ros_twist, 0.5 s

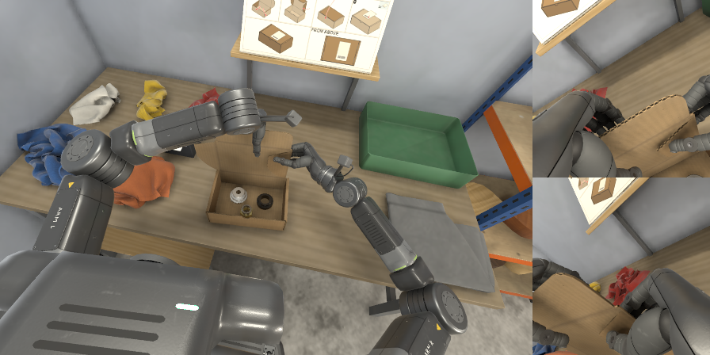R 584 -50 191, -5 98 -18, 100 5 0, 4, tips 15 28 124, 20 47 124, 4 48 125, -12 49 121, -28 50 109. L 579 9 229, 1 -9 -100, -99 -10 0, 53, tips 15 -11 124, 21 -79 125, 4 -79 125, -12 -78 122, -28 -80 110. Base. Camera 133 -66 734, 55 6 -83, 19 -98 6

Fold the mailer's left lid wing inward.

right_twist: {linear: {x: 0.000, y: -0.001, z: 0.000}, angular: {x: 0.00, y: 0.00, z: 0.00}}
right_gripper: {position: 0.000}
right_thumb: {thumb_x: 0.000, thumb_y: 0.000, thumb_z: 0.000}
right_index: {index_x: 0.001, index_y: 0.002, index_z: 0.002}
right_middle: {middle_x: 0.001, middle_y: -0.003, middle_z: -0.004}
right_ring: {ring_x: 0.000, ring_y: 0.000, ring_z: 0.000}
right_little: {little_x: -0.001, little_y: -0.002, little_z: -0.001}
left_twist: {linear: {x: -0.013, y: 0.118, z: 0.010}, angular: {x: -0.22, y: -0.02, z: 0.01}}
left_gripper: {position: 0.053}
left_thumb: {thumb_x: 0.000, thumb_y: 0.000, thumb_z: 0.000}
left_index: {index_x: 0.000, index_y: 0.000, index_z: 0.000}
left_middle: {middle_x: 0.000, middle_y: 0.000, middle_z: 0.000}
left_ring: {ring_x: 0.000, ring_y: -0.002, ring_z: 0.000}
left_little: {little_x: 0.000, little_y: 0.000, little_z: 0.000}
cmd_vel: {linear: {x: 0.000, y: 0.000}, angular: {z: 0.000}}
